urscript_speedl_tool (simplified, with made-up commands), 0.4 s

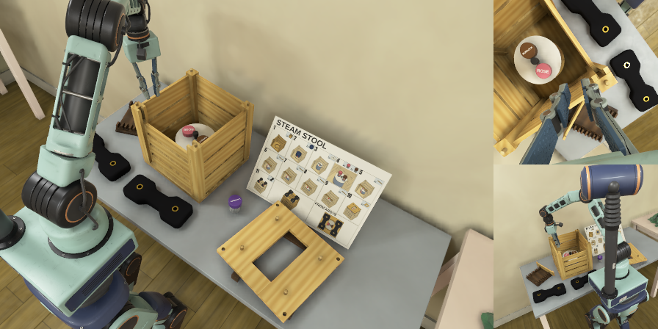R -265 780 925, 7 99 -13, -87 0 -50, 22. Base. Camera 1116, 5 78 63, 100 -6 0

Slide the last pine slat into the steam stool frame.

speedl(in_tool([-0.200, -0.055, 0.030, -0.03, -0.41, 0.54]), a=5)
rq_move(215)
set_base([0.000, 0.000, 0.000])
